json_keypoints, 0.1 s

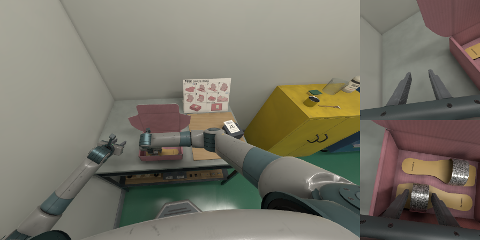R 530 111 38, 24 -3 -97, -10 -100 0, 65. L 597 337 108, 70 1 -72, -27 -92 -27, 49. Base. Head -8 50. Camera 131 -8 835, 63 -9 -77, -14 -99 0
{"right": {"points": [500.5, 113.8, 154.9, 533.8, 152.9, 38.4, 525.7, 68.6, 38.6]}, "left": {"points": [513.0, 336.2, 193.6, 587.2, 305.2, 98.1, 606.1, 368.7, 117.0]}, "base": [0.0, 0.0, 0.000], "head": [-0.141, 0.873]}

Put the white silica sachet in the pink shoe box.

{"right": {"points": [500.4, 113.9, 198.8, 533.6, 153.0, 82.3, 525.5, 68.7, 82.5]}, "left": {"points": [512.9, 336.2, 193.7, 587.2, 305.2, 98.2, 606.1, 368.7, 117.2]}, "base": [0.1, 0.1, 0.000]}
